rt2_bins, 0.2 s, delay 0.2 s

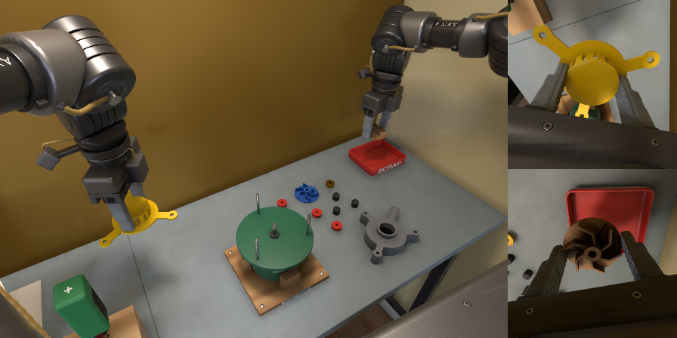R 638 -371 916, -1 1 -100, 23 -97 -1, 65. L 516 282 1020, 0 0 -100, 90 -43 0, 55. Camera 70 231 1432, 71 -29 -65, -41 -91 -4

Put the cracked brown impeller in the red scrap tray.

0 129 125 121 129 128 124 128 128 128 128 128 128 128 150
